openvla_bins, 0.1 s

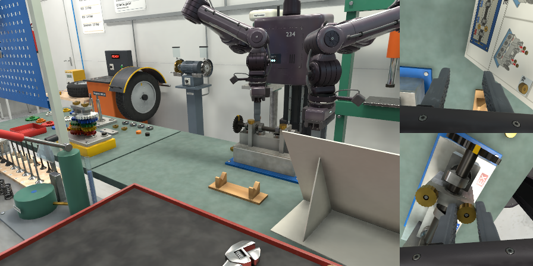R 219 -63 1128, 5 95 32, 10 -32 94, 23. L 329 41 823, 5 95 32, -61 29 -74, 42. Base. Camera 1360, -5 -95 -32

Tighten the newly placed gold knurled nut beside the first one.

129 128 128 131 170 142 0 128 128 128 128 128 128 96 128 128 128
